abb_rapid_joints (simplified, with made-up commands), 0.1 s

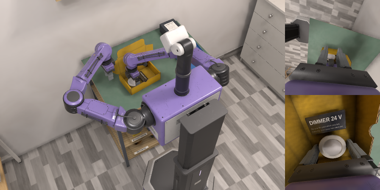R joints 75 10 88 72 -73 -98 1, 522 18 18, 0 0 -100, -100 -5 0, 91. L joints 106 46 80 103 -44 -109 3, 500 179 208, 1 0 -100, 100 4 1, 30. Torso joints 742. Base. Camera -555 497 1475, 53 -26 -81, -51 -86 -6
T_ROB_R: MoveAbsJ [75.0,9.6,88.4,72.1,-72.8,-97.9,0.9], v10, fine, tool0;
T_ROB_R: g_MoveTo 90.6;
T_ROB_L: MoveAbsJ [105.8,46.4,80.5,102.6,-44.4,-109.0,2.6], v10, fine, tool0;
T_ROB_L: g_MoveTo 30.0;
Set_torso [742.5];
Set_base [0.0,0.0,0.0];

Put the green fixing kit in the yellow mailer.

T_ROB_R: MoveAbsJ [76.3,10.1,89.1,73.3,-71.2,-99.7,2.2], v60, fine, tool0;
